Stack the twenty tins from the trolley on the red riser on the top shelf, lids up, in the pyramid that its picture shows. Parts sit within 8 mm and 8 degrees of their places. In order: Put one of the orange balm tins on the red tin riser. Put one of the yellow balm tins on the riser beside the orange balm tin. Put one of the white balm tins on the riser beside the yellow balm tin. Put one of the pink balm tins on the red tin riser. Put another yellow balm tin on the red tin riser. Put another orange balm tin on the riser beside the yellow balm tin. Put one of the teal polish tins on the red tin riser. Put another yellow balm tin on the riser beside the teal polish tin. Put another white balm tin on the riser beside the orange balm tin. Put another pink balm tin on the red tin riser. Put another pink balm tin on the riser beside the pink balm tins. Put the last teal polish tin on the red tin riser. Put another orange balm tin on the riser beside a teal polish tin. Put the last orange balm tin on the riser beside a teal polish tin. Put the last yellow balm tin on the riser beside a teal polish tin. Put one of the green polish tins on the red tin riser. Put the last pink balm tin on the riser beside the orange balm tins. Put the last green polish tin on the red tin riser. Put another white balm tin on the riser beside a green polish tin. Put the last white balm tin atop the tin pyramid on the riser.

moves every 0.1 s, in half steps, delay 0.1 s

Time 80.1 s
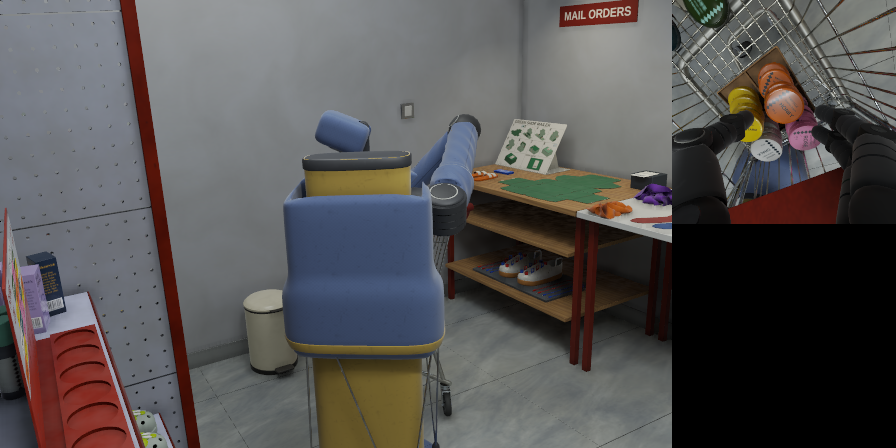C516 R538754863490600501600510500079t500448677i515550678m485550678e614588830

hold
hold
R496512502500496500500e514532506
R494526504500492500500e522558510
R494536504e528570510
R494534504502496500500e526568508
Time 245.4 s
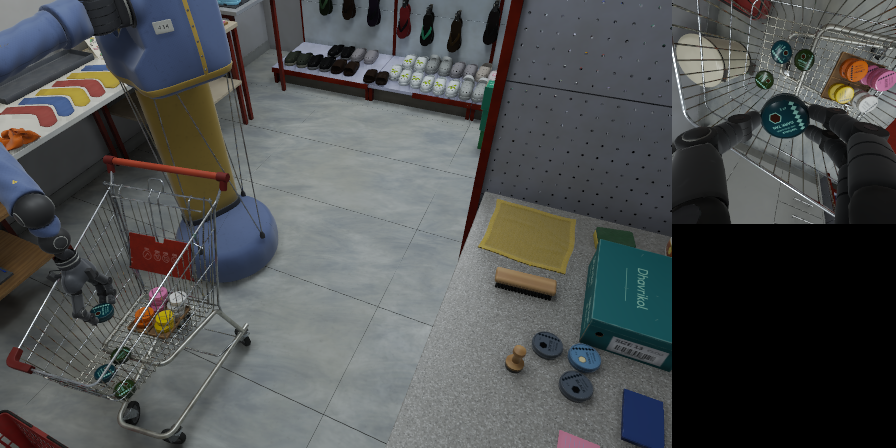C543 R311766457512598486509513599059t500459676i515540678m485540678e226628532

R517376548507526498500
R522380554507526498500e478464513
R527380558506526499500e486464509
R532382564506528499500e486468509
R533388570506528499500e490476507
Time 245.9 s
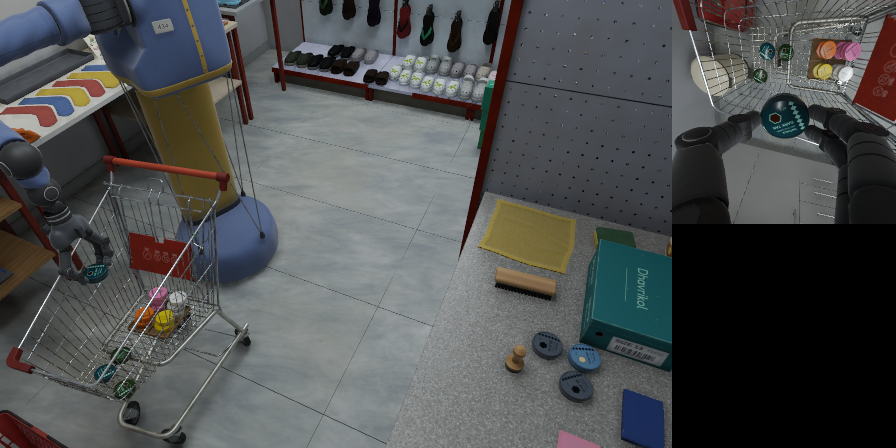C543 R316734470512598487532509594059t500459676i515540678m485540678e218619537

R536388569507526498500e498476503
R537390570507524498500e502470501
R538392573506524499500
R538396573506522499500
R535408566506518499500
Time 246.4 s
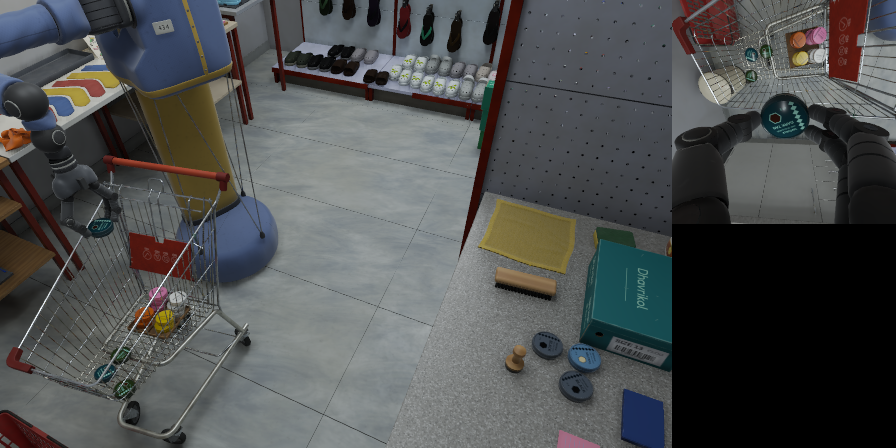C543 R326706488511598487554505584059t500459676i515540678m485540678e217612538

R531422556506514499500
R527432550504512501500e518458496
R525436546503512500500e517444500
R522444541503510500500e513450502
R512466527e506472502
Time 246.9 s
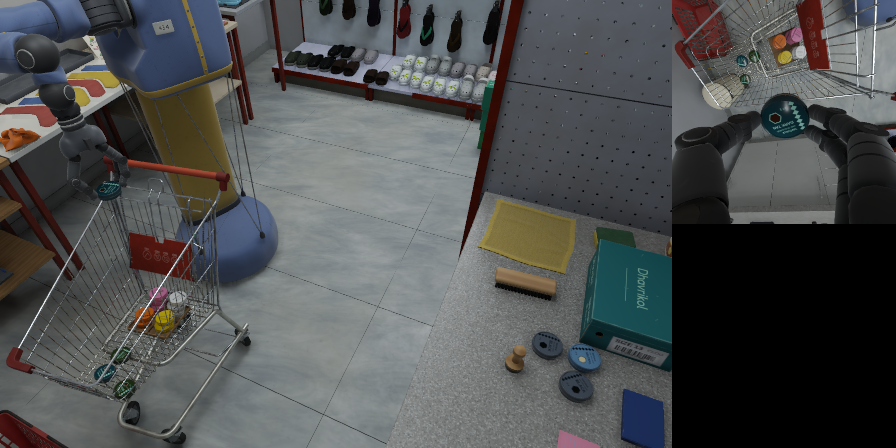C543 R333688501511599487564503577059t500459676i515540678m485540678e221600537

Re503494500
hold
hold
hold
hold
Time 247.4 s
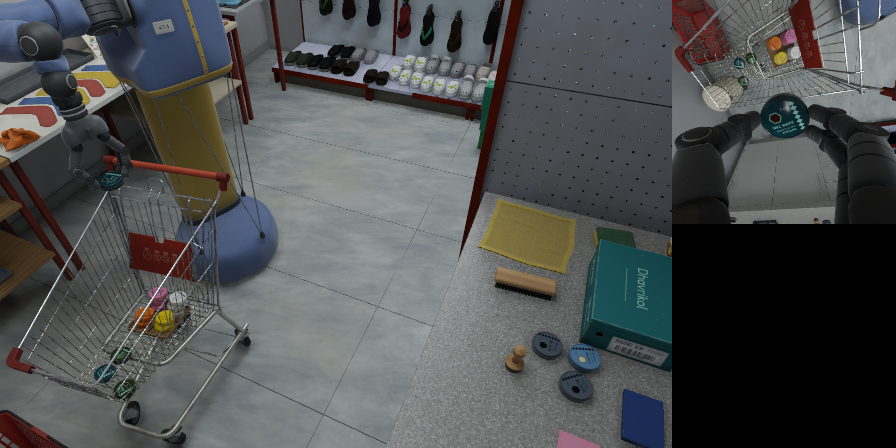C543 R334685503511599488565502576059t500459676i515540678m485540678e222599537

R502496507
R502496507
hold
hold
hold
R502496504 B502502503
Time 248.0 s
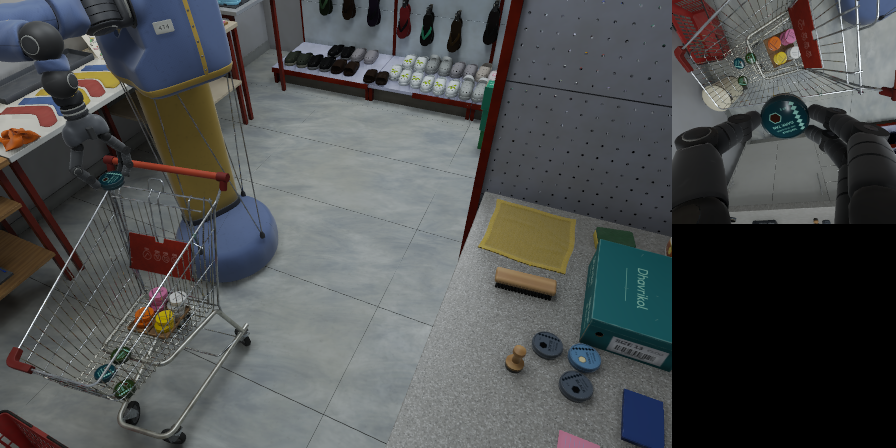C543 R334685503511599488565502576059t500459676i515540678m485540678e222599537

B506506510
B512511519
B518517530
B523523539
B528528548
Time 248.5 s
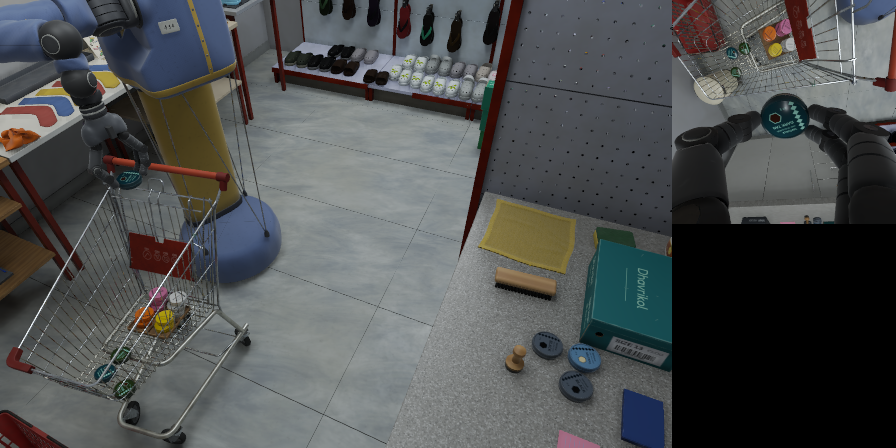C543 R357685503512599489559502581059t500459676i515540678m485540678e248599527

B533533555
B537537563
B540541569
B543545575
B545547578
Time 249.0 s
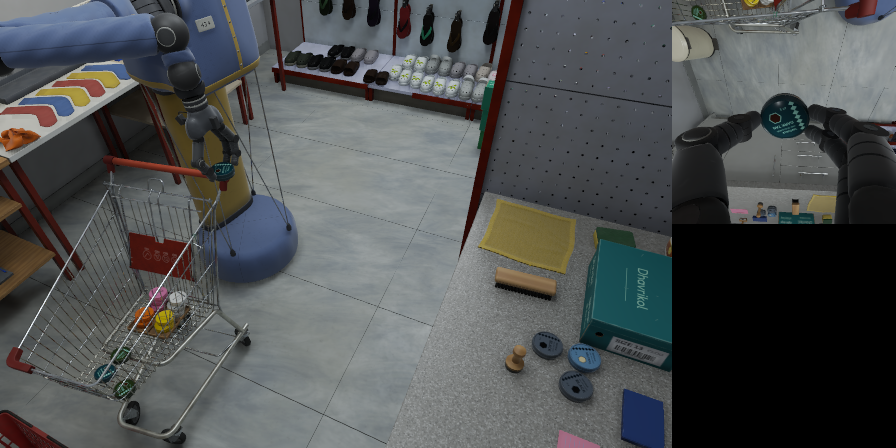C543 R428685513514599492540502592059t500459676i515540678m485540678e321599512

B546548581
B547549582
B548551584
B547550581
B546548580
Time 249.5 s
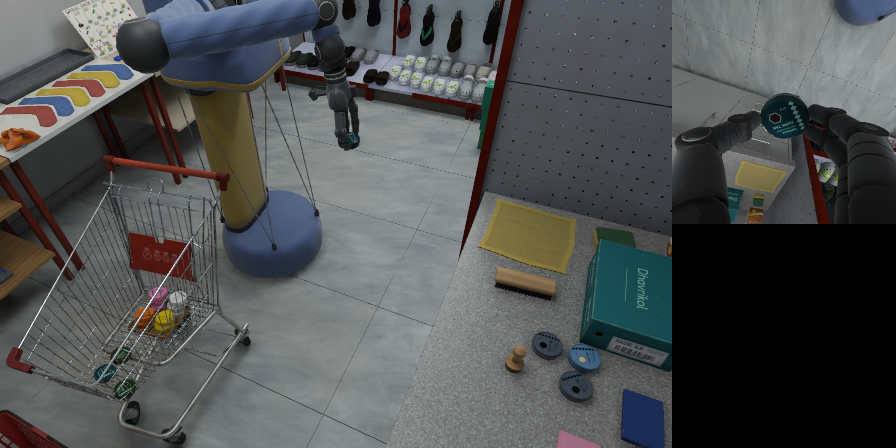C543 R509685547515599496514502599059t500459676i515540678m485540678e396599515

B544546577
B541543572
B538540566
B535536561
B531531553
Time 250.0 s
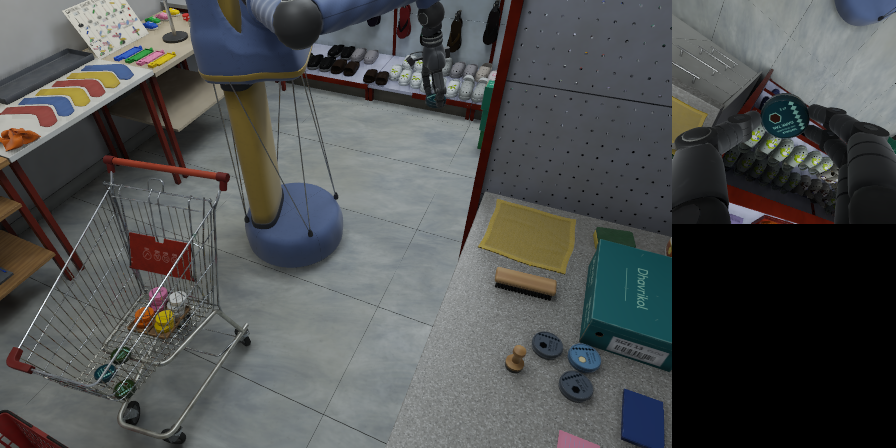C543 R583685607516599501484502599059t500459676i515540678m485540678e490599546

B526526544
B521521536
B516515526
B510509516
hold
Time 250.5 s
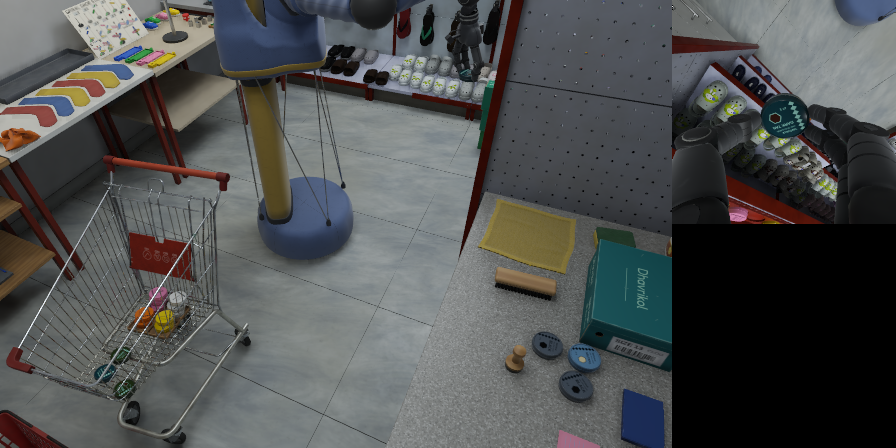C543 R610685640515599502471502596059t500459676i515540678m485540678e520599563

hold
hold
hold
hold
hold
